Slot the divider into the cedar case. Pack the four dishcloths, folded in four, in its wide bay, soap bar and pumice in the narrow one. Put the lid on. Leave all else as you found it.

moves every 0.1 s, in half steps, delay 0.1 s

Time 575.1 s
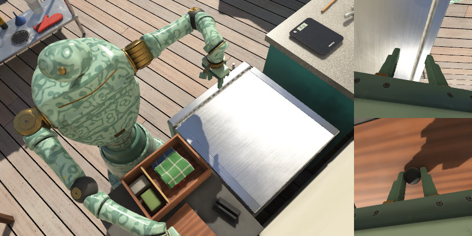C561 R466787264519596479426500433029e394729312 L515742426500600499437500577050e499712492

R500500500500500500490
hold
hold
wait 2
R498484502
R498468502500502502500
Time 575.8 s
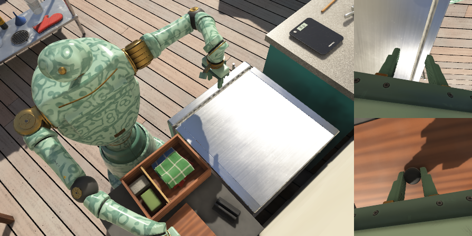C561 R466787264519596480426500433029e394729312 L515742426500600499437500577050e499712492

R498448502
R498434504
R498430502
R496434504
R498438510
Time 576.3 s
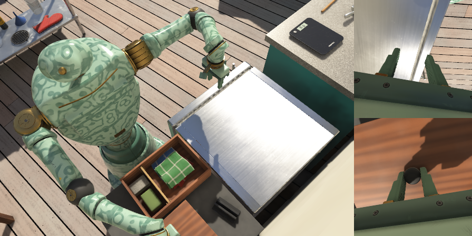C561 R466773264518596479425500434029e392725309 L515742426500600499437500577050e499712492

R496442514
R496444516
R498448516
R498468510
hold
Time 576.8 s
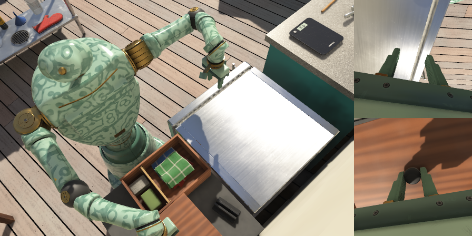C561 R466759268518596479425500434029e390720307 L515742426500600499437500577050e499712492

R500496500
hold
hold
R497496530e484508488
R495496556
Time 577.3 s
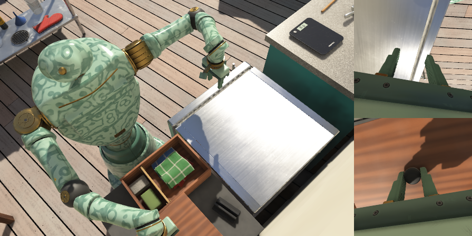C561 R466758268518596479425500434029e390720307 L515742426500600499437500577050e499712492

R491496566500500500500
R491496568
R493498568
R493498566500502500500
R493498568
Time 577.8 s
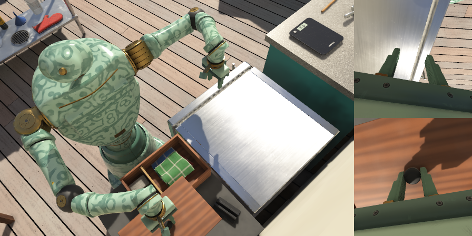C561 R464758286518596478425499434029e385724304 L515742426500600499437500577050e499712492

R493496568
R493496568502500500500
R493498566
R491500566
R489500566
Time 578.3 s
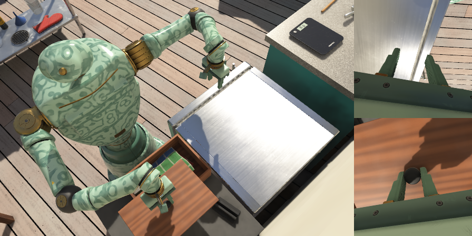C561 R463758303518596478424500435029e384725303 L515742426500600499437500577050e499712492

R489500566500502500500
R489502566
R491502566
R491502566502500500500
R489502564e514498510
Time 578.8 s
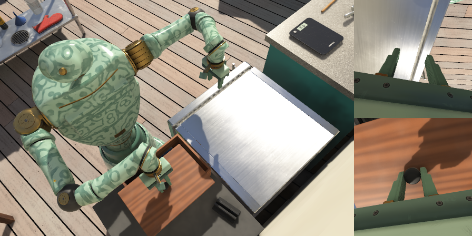C561 R461759321518596478423500436029e386723304 L515742426500600499437500577050e499712492

R489502562
R489508556500500500500
R491514546
R494510526
hold
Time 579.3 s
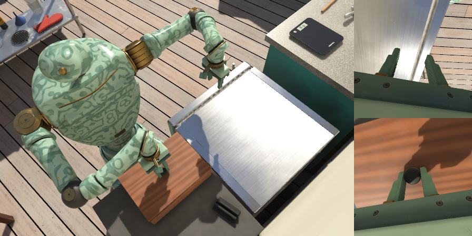C561 R458762334518596478423500436029e390722306 L515742426500600499437500577050e499712492

R498498502
hold
hold
R498500500
R498502500
R500504500502500500500
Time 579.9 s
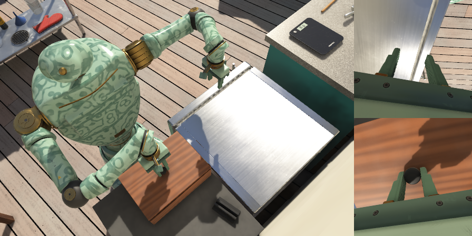C561 R458763335518596478423500436029e390723307 L515742426500600499437500577050e499712492

R500504502
R498506502
R498508500
R498508500
R500508500
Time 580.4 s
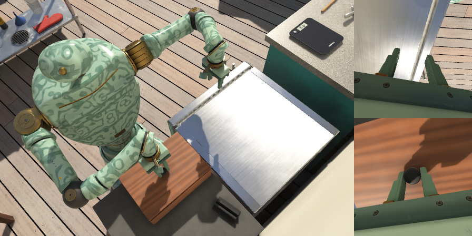C561 R458765335518596479423500436029e390725307 L515742426500600499437500577050e499712492

R500508502
R498508502
R498508500
R498508500
R498498500
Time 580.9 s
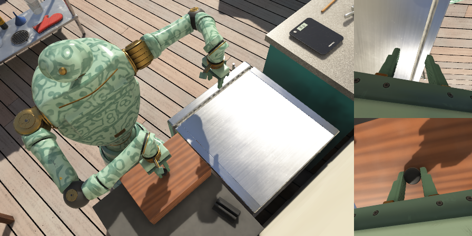C561 R458767335518596479423500436029e389727307 L515742426500600499437500577050e499712492

hold
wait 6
R500500500
R500502500
R500504500
hold
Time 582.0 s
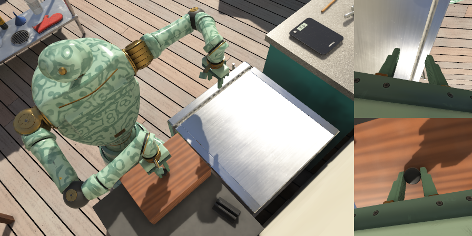C561 R458767335518596479423500436029e389726307 L515742426500600499437500577050e499712492

R500506500
R500508500
R500510500
R500512500
hold
hold
R500506502
R500502500500500502531
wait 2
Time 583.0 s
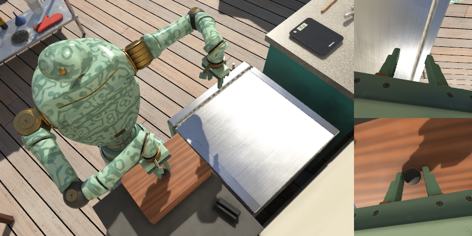C561 R458767335518596479423500436038e390726307 L515742426500600499437500577050e499712492

R498498502
hold
hold
R500496500
R500486500
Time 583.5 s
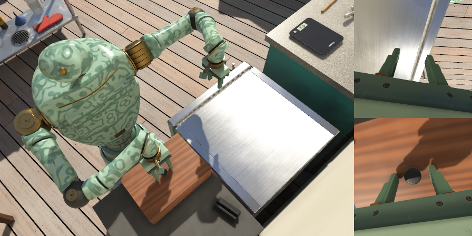C561 R458767335517596479423500436060e390726307 L515742426500600499437500577050e499712492

R498472500
R498454500
R498438498
R486426494e494444488
R470422489e480442480
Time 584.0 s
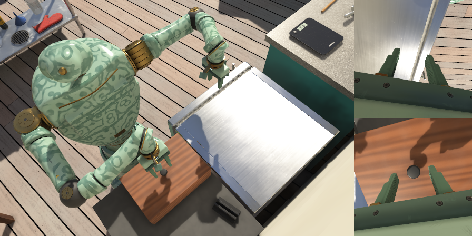C561 R458756335517596479423500436060e390718306 L515742426500600499437500577050e499712492

R452428483e463442473
R436438475e447448467
R427450471e433458463
R423462467e431470467
R427476465
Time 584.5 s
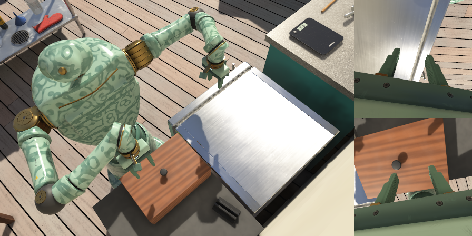C561 R443739329518596479423500436060e379704299 L515742426500600499437500577050e499712492

R437486467
R462492481
hold
hold
hold
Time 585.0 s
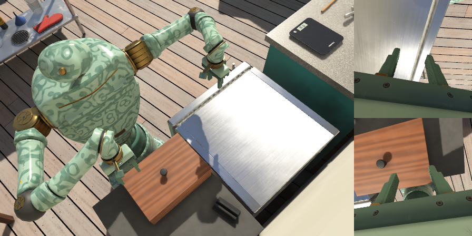C561 R432737324518596479423500436060e366701294 L515742426500600499437500577050e499712492

hold
hold
R498500498
hold
hold
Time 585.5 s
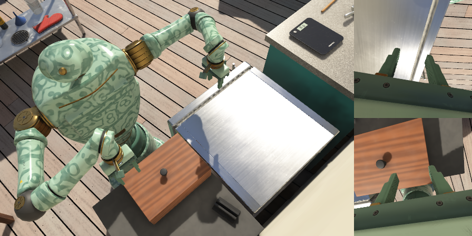C561 R432737324517596479423500436060e366701294 L515742426500600499437500577050e499712492

hold
hold
hold
hold
hold
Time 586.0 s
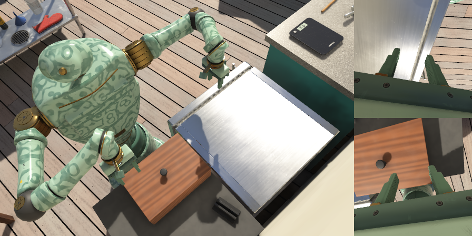C561 R432737324517596479423500436060e366701294 L515742426500600499437500577050e499712492

hold
hold
hold
hold
hold
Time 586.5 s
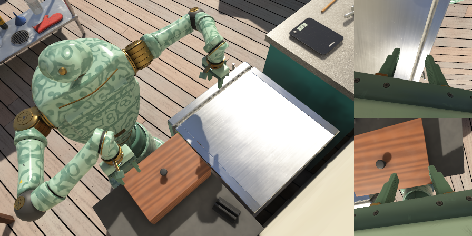C561 R432737324517596479423500436060e366701294 L515742426500600499437500577050e499712492

done
